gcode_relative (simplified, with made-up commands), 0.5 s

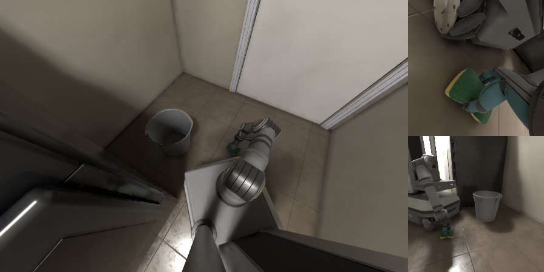R 351 -178 18, 9 -9 -99, -48 87 -12, 39, tips 13 12 105, 17 63 106, 3 64 106. Camera 3 141 968, 47 -12 -87, -25 -97 0

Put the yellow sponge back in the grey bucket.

G91 G1 X-24.8 Y86.6 Z-0.4 A0.0 B0.0 C0.0 S25.5
